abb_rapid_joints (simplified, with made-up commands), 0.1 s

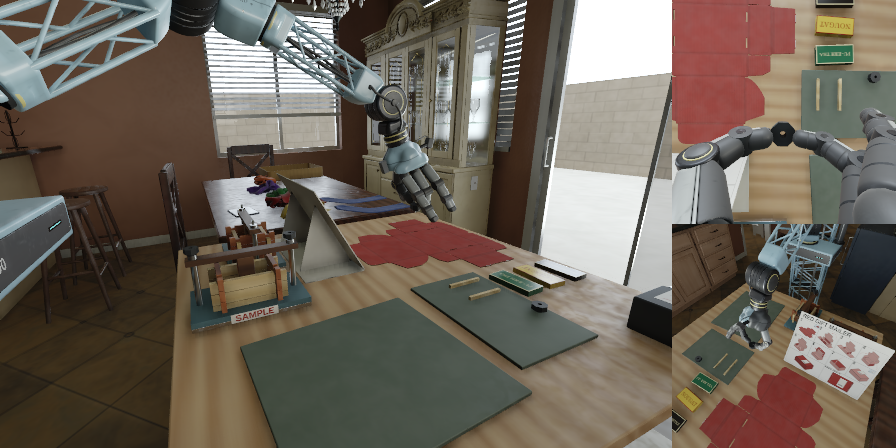R joints -29 55 -30 73 29 39 87, 961 165 220, 35 -3 -94, -4 -100 1, 23, tips 0 -26 158, 30 105 171, 0 21 160, -30 113 167. Torso joints 529. Base. Camera 411 -573 439, 37 88 -29, 92 -40 -4
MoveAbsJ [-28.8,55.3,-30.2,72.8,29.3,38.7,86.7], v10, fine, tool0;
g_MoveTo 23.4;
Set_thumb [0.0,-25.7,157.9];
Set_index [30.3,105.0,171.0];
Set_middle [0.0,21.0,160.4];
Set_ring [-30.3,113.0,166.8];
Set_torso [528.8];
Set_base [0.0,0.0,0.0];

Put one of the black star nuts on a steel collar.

MoveAbsJ [-32.8,51.6,-29.8,78.2,28.2,37.4,85.8], v400, fine, tool0;
g_MoveTo 8.4;
Set_thumb [0.0,-23.3,156.8];
Set_index [30.3,103.3,172.2];
Set_middle [0.0,16.6,158.4];
Set_ring [-30.3,112.8,167.2];
Set_base [0.1,0.0,0.0];
